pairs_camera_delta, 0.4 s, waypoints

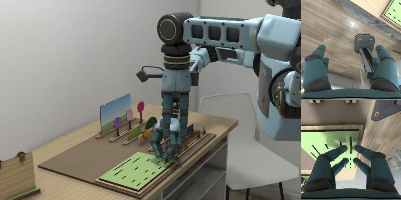R 48 192 1456, -15 99 -6, 86 10 -50, 15, tips 18 -15 131, 19 16 131, -19 13 131, -19 -13 131. L 61 53 975, 1 95 30, 11 -30 95, 112, tips 19 66 131, 19 -66 131, -19 -66 131, -19 66 131. Base. Camera 676, -1 -95 -30

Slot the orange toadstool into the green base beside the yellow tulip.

R: position x=+10 y=-35 z=+10 rotation rx=+0.0 ry=+0.0 rz=+0.1 grip=+6 thumb thumb_x=+0 thumb_y=-3 thumb_z=+1 index index_x=+0 index_y=+3 index_z=+0 middle middle_x=+0 middle_y=+5 middle_z=+0 ring ring_x=+0 ring_y=-6 ring_z=+1 | L: position x=+0 y=+0 z=+0 rotation rx=+0.0 ry=+0.0 rz=+0.1 | base forward=+0 left=+0 turn_left=+0.0
